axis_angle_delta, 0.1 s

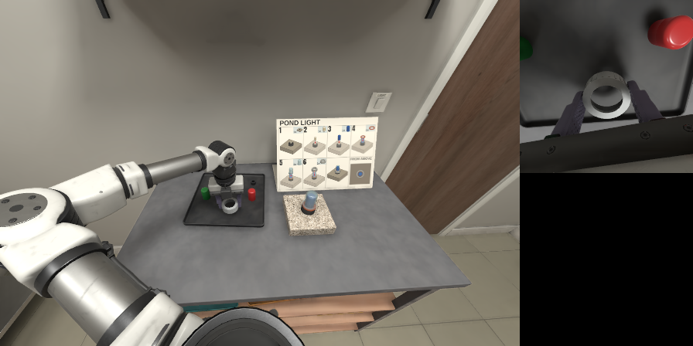R 697 2 45, 0 0 -100, -11 -99 0, 58. Base. Head -12 40. Camera 253 -17 557, 75 -16 -64, -21 -98 0

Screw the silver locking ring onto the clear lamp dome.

position: 0.0 -0.2 4.4; rotation: 0.00 0.00 1.00 1.5; gripper: 5.7
base: 0.0 0.0 0.0
head: 0.2 0.0
